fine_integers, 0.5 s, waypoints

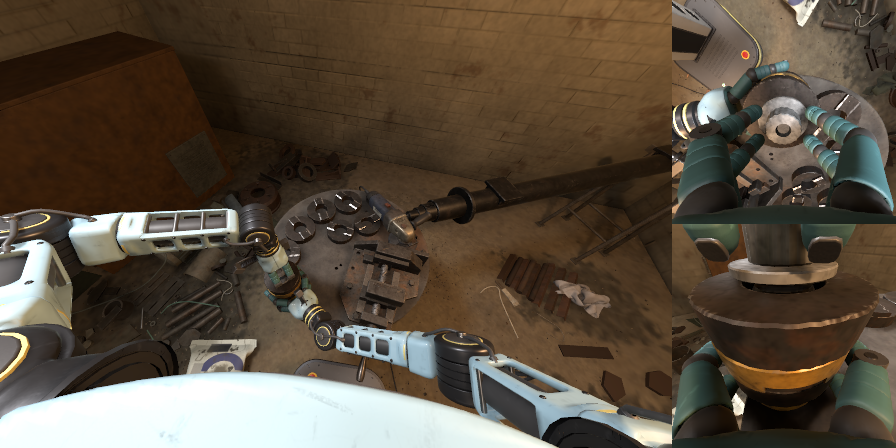R 361 209 783, 59 76 -26, 79 -61 0, 99, tips 18 -58 132, 19 57 132, -19 48 132, -19 -49 132. L 362 211 885, 0 0 -100, 73 68 0, 44, tips 18 30 130, 19 -30 131, -19 -30 131, -19 31 131. Base. Head 9 54. Camera 125 13 1472, 58 9 -81, 15 -99 0
36052,20936,78344,-19211,-9461,-14745,9861,1811,-5783,13240,1857,5698,13245,-1857,4834,13189,-1857,-4854,13188,36165,21081,88456,12495,28804,53,4364,1818,2954,13050,1857,-3030,13090,-1857,-3038,13092,-1857,3056,13054,0,0,0,1505,9410

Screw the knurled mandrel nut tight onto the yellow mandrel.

36016,20913,78357,-19210,-9460,-14742,8365,1822,-3074,13493,1857,970,13038,-1857,44,12189,-1857,-178,12279,36218,21034,88426,-2792,31271,-79,4321,1814,2971,13052,1857,-3077,13102,-1857,-3063,13087,-1857,3045,13060,-9,1,0,1503,9408
